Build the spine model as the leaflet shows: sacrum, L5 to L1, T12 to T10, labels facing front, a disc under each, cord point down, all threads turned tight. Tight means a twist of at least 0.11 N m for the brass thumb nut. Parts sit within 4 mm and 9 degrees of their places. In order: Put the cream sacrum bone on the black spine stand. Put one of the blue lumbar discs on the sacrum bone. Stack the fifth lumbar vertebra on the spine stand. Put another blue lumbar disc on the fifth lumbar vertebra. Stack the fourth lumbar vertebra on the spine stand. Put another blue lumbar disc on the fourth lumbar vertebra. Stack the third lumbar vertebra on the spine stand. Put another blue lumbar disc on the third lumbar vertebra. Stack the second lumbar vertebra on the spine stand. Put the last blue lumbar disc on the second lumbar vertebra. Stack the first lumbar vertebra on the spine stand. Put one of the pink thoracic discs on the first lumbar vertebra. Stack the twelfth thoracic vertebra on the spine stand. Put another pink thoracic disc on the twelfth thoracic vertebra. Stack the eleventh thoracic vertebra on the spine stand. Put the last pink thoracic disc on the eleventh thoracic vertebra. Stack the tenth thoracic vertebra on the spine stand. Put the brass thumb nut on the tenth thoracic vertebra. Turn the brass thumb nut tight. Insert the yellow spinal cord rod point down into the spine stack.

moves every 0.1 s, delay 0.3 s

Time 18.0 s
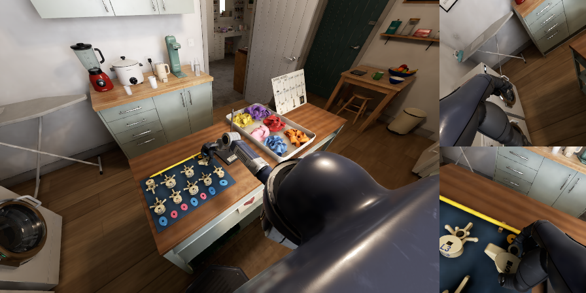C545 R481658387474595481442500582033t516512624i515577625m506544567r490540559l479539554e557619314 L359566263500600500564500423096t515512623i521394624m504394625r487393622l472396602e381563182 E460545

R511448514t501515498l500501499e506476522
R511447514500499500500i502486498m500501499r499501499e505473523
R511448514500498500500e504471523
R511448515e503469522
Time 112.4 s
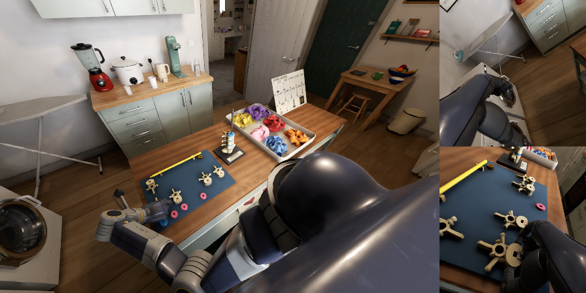C545 R433668318485596525586500551024t516520607i516574607m506543572r490540564l479539558e487618256 L359566263500600500564500423096t515512623i521394624m504394625r487393622l472396602e381563182 E460545

R501495499m500500497r500500497l500500498
R501489500
R503479503m500500497r499500497l500501498
R508470507
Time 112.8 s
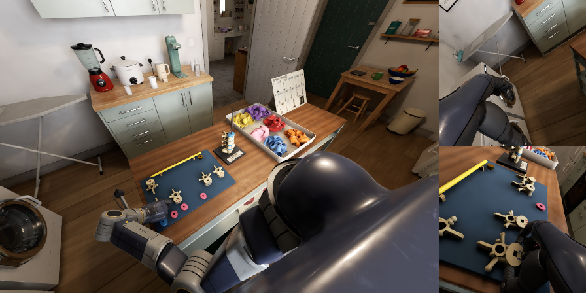C545 R433667318485596525586500551023t516520607i516574607m506543568r491540561l479539555e487618256 L359566263500600500564500423096t515512623i521394624m504394625r487393622l472396602e381563182 E460545

R517466515500499500500
R526465523m500501498r500501499l500501499
R531465528500499500500
R533466530500499500500
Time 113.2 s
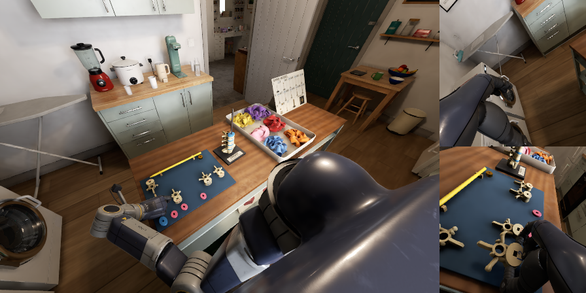C545 R435659320485596525586500551023t516520607i516574607m506543565r490540558l479540553e487618256 L360566263500600500564500423096t515512623i521394624m504394625r487393622l472396602e381563182 E460545

R533467530500499500500m500501499r500502499l500501499e500502507
R532467529501498500500e496499507
R532466529
R532466529500499500500
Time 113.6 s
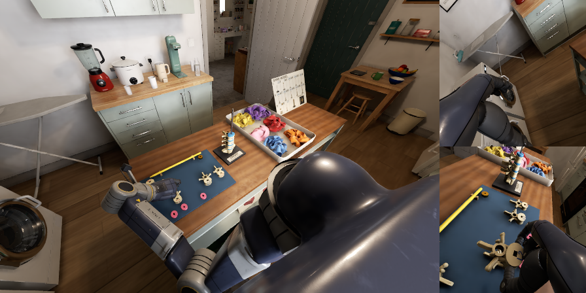C545 R447643331484596524585501553024t516520607i516574607m506544563r490541557l478541552e490621258 L359566263500600500564500423096t515512623i521394624m504394625r487393622l472396602e381563182 E460545

R533466529500499499500
R533467529501498499500
R532467529
R532467529501499500500
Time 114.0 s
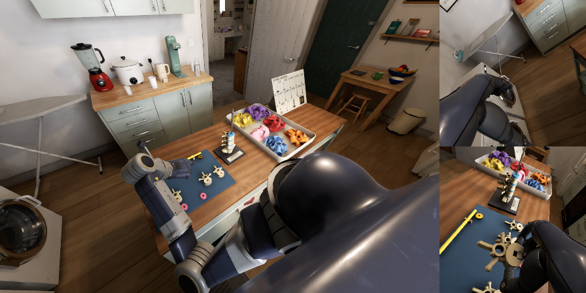C545 R462626346483596524583501555024t516520607i516574607m506545563r490542556l478542551e486619265 L359566263500600500564500423096t515512623i521394624m504394625r487393622l472396602e381563182 E460545

R532466530500499500500
R532467530500498500500
R532467530e483477531
R533468530501499500500e486474533
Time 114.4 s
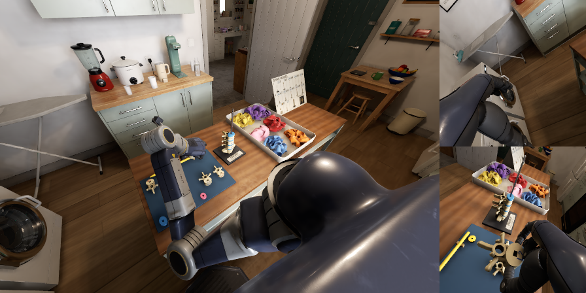C545 R476611358483596524582500557024t516520607i516574607m506545563r490542556l478542551e479613276 L359566263500600500564500423096t515512623i521394624m504394625r487393622l472396602e381563182 E460545

R534472532501499500500e491475537
R535476534501498500500e496476539
R536481536
R536485538501499500500
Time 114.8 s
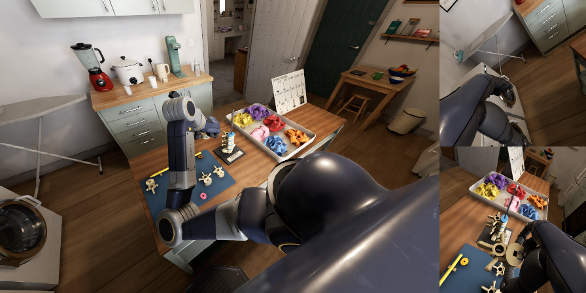C545 R488598370483596523581501559024t516520607i516574607m506545563r490542556l478542551e473605287 L360566263500600500564500423096t515512623i521394624m504394625r487393622l472396602e381563182 E460545

R536491540501499500500
R537495541501498500500
R536498541
R534500539501499501500
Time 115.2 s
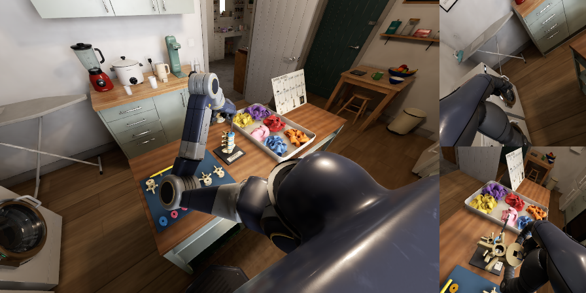C545 R503589386482596523580500561024t516520607i516574607m506545563r490542556l478542551e474594304 L360566263500600500564500423096t515512623i521394624m504394625r487393622l472396602e381563182 E460545

R526501530e514487523
R518501520501499500500
R508501509
R502501502
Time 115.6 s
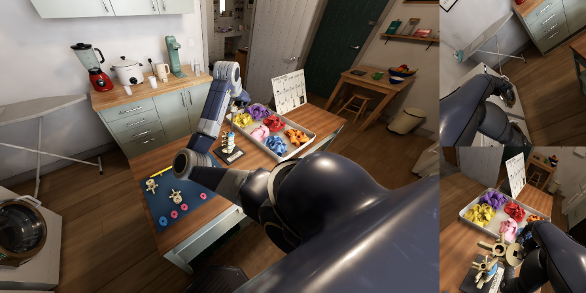C545 R518587404481596522578500562024t516520607i516574607m506545563r490542556l478542551e481588320 L360566263500600500564500423096t515512623i521394624m504394625r487393622l472396602e381563181 E460545

hold
hold
R493501497500502500500
R485502496500503501500
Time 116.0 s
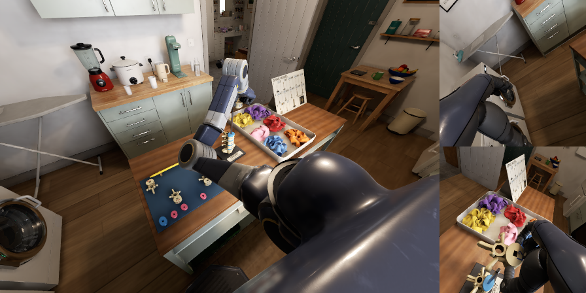C545 R523587409481596523578500563024t516520607i516574607m506545563r490542556l478542551e484585325 L360566263500600500564500423096t515512623i521394624m504394625r487393622l472396602e381563181 E460545

R484505496501503501500
R489507497501503500500
R495508498
R499507499
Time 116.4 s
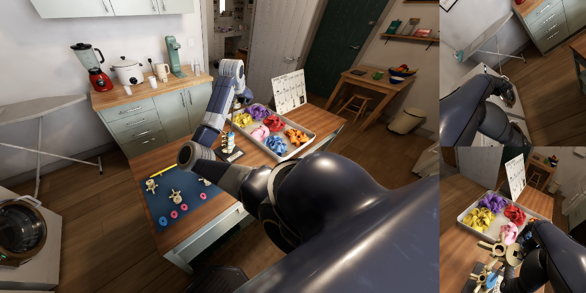C545 R520588409481595523579500561024t516520607i516574607m506545563r490542556l478542551e482586323 L360566263500600500564500423096t515512623i521394624m504394625r487393622l472396602e381563181 E460545

hold
hold
R501501499
hold
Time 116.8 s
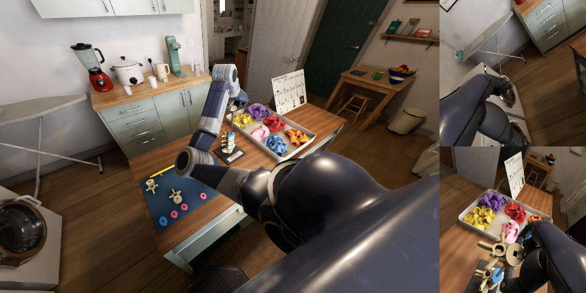C545 R516591408482595525581500559024t516520607i516574607m506545563r490542556l478542551e482588320 L360566263500600500564500423096t515512623i521394624m504394625r487393622l472396602e381563182 E460545

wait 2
R501504499
R501509499
R501511499
R501512499
R501517499
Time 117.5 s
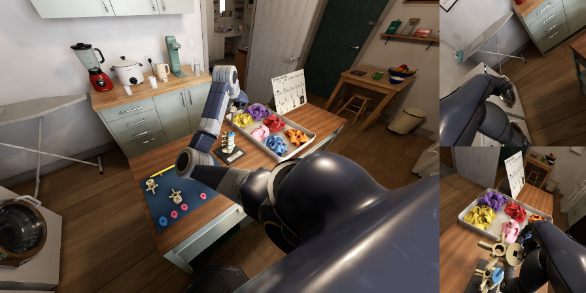C545 R516593408482595525581500559024t516520607i516574607m506545563r490542556l478542551e482590320 L360566263500600500564500423096t515512623i521394624m504394625r487393622l472396602e381563182 E460545

R501523499
R501534500
R501544500e504522486
R501549499e505523484
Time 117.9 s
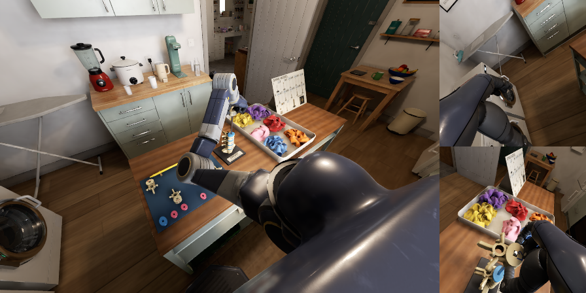C545 R516600408482595525581500559024t516520607i516574607m506545563r490542556l478542551e482594317 L360566263500600500564500423096t515512623i521394624m504394625r487393622l472396602e381563182 E460545

R501548499
R501540499
R501530499
R501518499
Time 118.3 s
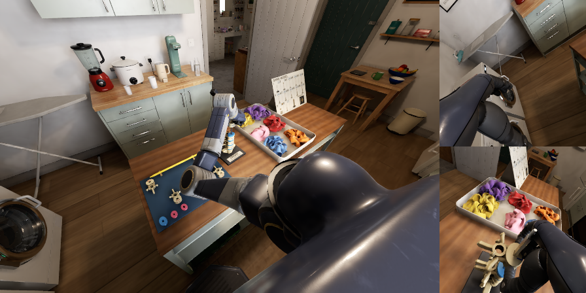C545 R516618408482595524581500559024t516520607i516574607m506545563r490542556l478542551e484602313 L360566263500600500564500423096t515512623i521394624m504394625r487393622l472396602e381563181 E460545

R501510499t501506498i501495499
Rt500502500i500498500
R501502499t500499500i500501500
Rt499498501i500502500
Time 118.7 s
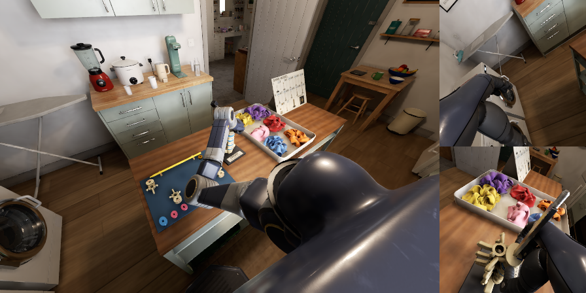C545 R517629408482595525581500559024t516520607i516574607m506545563r490542556l478542551e487609308 L360566263500600500564500423096t515512623i521394624m504394625r487393622l472396602e381563181 E460545

Rt498497502i499503500
Rt499496503i499504502
Ri499503502
Rt500497501i499502502m500499505r500500503l500498504
Ri500501501m500498507r500499504l500499503
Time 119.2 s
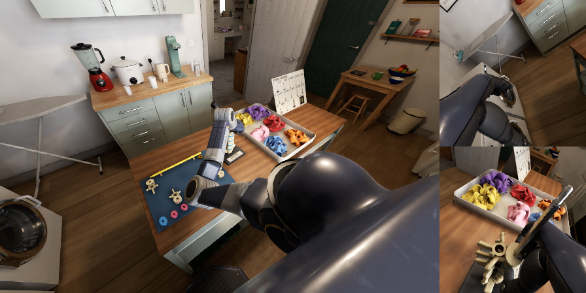C545 R517629408482595525581500559029t515518608i516577607m506545563r490542556l478542551e487609308 L360566263500600500564500423096t515512623i521394624m504394625r487393622l472396602e381563182 E460545

Rm500499508r500498507l501498506
Rm500500506l501500503
Rm500500505r500499505l500500503
Rr500500502l500500502
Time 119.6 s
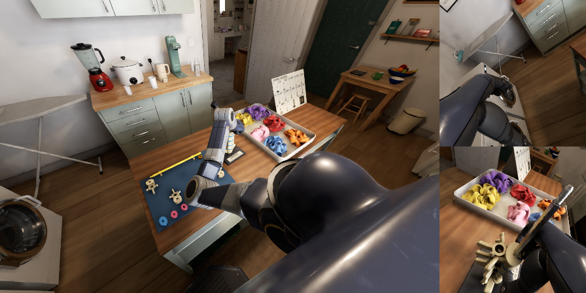C545 R517629408482595525581500559033t515514610i515580610m506543569r490541560l478540555e487609308 L360566263500600500564500423096t515512623i521394624m504394625r487393622l472396602e381563182 E460545

R501500500m500500503
R502493498m500501503
R505485493i500499500r500500501l501499501
R510480480500498501500t500503500i500496499m500500499
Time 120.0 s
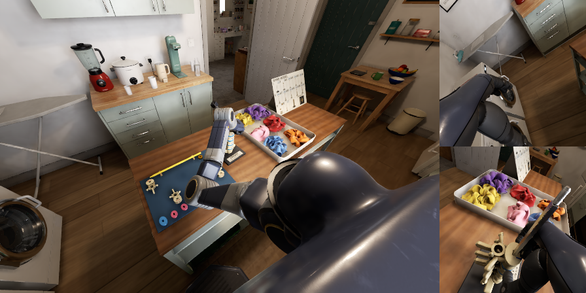C545 R517629408482595525581500559033t515514609i515580610m506543572r490540565l478540558e487609308 L360566263500600500564500423096t515512623i521394624m504394625r487393622l472396602e381563182 E460545

R511480467500496501500t500505500i500494499m500500497r500500497l500500498
R497493460500490500500t500501500i500499500m500500499r500500501l500500501e495512474
R479507459499485499500t500502500i500499500m500500499r500500499l500500499
R470514461499483499500t501497498i500503499m500500502r500500502l500500502
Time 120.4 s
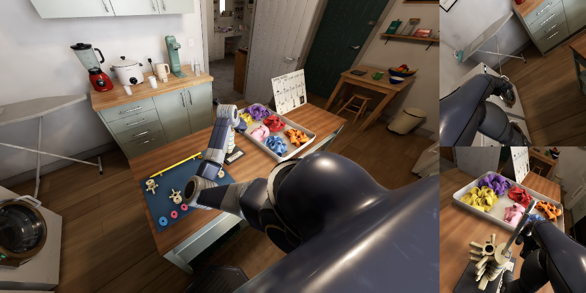C545 R519622402481595524579500561031t515515610i516578609m506544574r490540566l479539559e486609307 L360566263500600500564500423096t515512623i521394624m504394625r487393622l472396602e381563181 E460545

R469515463500482500500
R470516464500482500500t500498499
R470515465499482500500i500501500
R470515466499481501500
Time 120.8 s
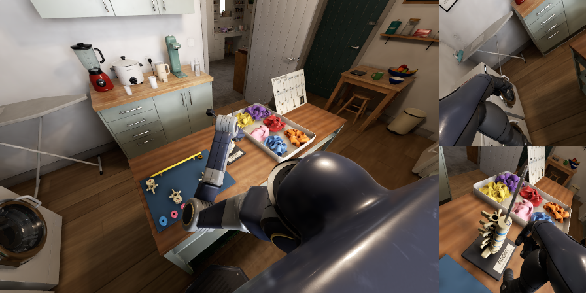C545 R510624385477595520564500576029t516516609i516577609m506544574r490540565l479539559e486616293 L360566263500600500564500423096t515512623i521394624m504394625r487393622l472396602e381563182 E460545

R471515466499481501500
R471515466499482500500
R472514466499482500500e535514477
R472514467500482500500e538513482
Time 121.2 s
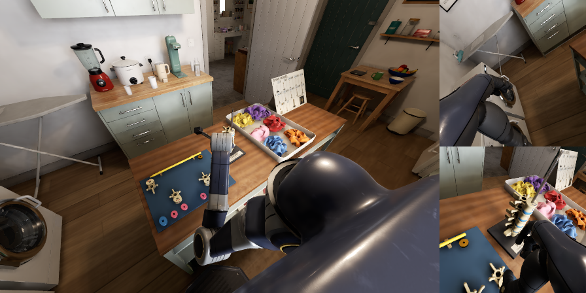C545 R494631368472595512538500593031t516515608i516579608m506544574r490540566l478539560e499628274 L359566263500600500564500423096t515512623i521394624m504394625r487393622l472396602e381563182 E460545

R472514467500482500500e544512489
R471514467499482501500
R472514467499482501500
R472515467499482500500
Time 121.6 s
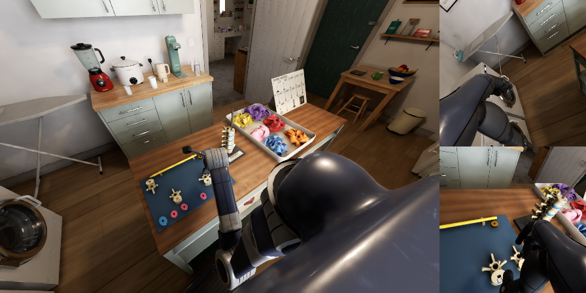C545 R481637353471596504511499599031t516515608i516579608m506544574r490540566l478539560e517634265 L359565263500600500564500423096t515512623i521394624m504394625r487393622l472396602e381563182 E460545

R471514467499482500500
R470514466499482500500
R470515466500482500500
R470515465500482501500
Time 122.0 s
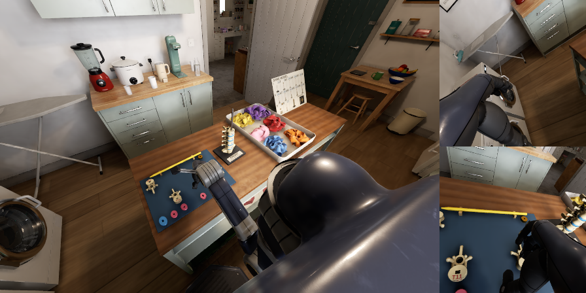C545 R468643338471596495484500599031t516515608i516579608m506544574r490540566l478539560e536636269 L359565263500600500564500423096t515512623i521394624m504394625r487393622l472396602e381563182 E460545

R470515465499482501500
R469514464499482500500
R468515464500482500500
R469517465500482501500
